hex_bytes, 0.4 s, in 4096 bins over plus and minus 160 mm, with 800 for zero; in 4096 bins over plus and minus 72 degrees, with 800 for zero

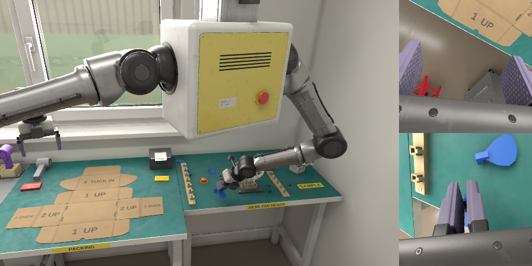R 116 718 1006, -57 78 26, 79 44 43, 8. L -524 440 812, 0 100 0, 87 0 49, 94. Base. Camera 1540, 1 41 91, 100 -3 0

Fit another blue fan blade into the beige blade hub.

A6A8DE423752749714F1E800800800800800800000800800800
